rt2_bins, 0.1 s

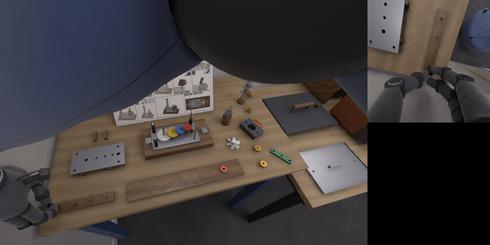R 775 316 65, 0 0 -100, -100 2 0, 0, tips 0 -11 176, 15 15 178, -15 5 176. Base. Camera 530 34 588, 53 -28 -80, -42 -91 4

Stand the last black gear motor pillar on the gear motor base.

0 129 116 140 128 128 135 255 128 128 128 128 128 128 128 128 128 128 128 128
